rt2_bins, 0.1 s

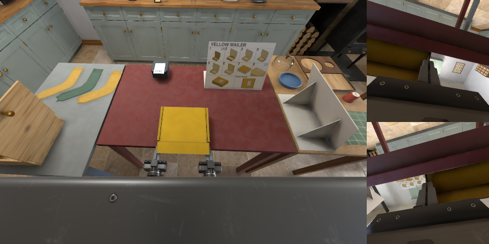R 356 -137 29, 99 -4 -11, 4 100 0, 2. L 365 140 29, 99 -3 -10, 2 100 -2, 3. Base. Head 0 60. Camera 117 0 755, 50 0 -87, 0 -100 0

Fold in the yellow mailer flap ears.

0 129 128 128 128 128 128 247 129 128 127 130 128 127 243 128 128 128 128 128
